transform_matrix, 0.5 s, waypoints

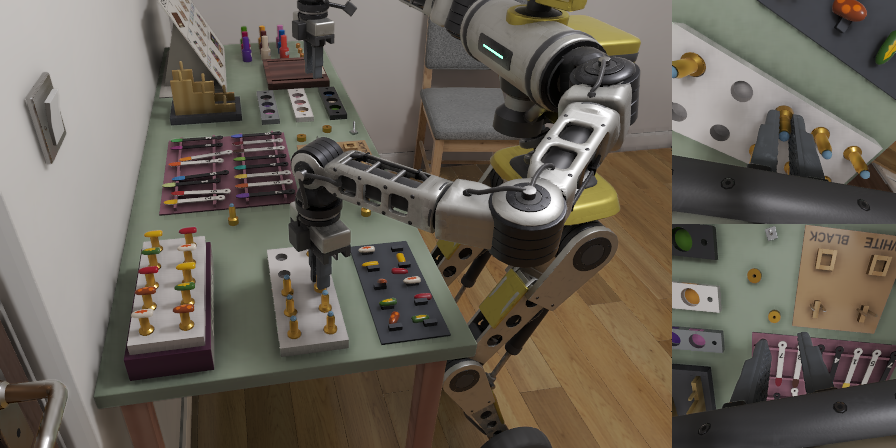R 360 -350 182, 1 0 -100, -26 97 0, 27. L 474 205 43, 0 0 -100, -26 97 0, 11. Base. Camera 627 886 636, -21 -79 -57, -97 25 1
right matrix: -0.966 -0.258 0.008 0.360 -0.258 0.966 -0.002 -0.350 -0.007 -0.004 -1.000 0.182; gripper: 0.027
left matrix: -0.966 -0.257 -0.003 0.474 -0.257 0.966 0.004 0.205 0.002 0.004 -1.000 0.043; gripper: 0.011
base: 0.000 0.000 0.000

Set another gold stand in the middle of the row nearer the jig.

left matrix: -0.966 -0.257 -0.003 0.474 -0.257 0.966 0.002 0.204 0.002 0.003 -1.000 0.037; gripper: 0.000
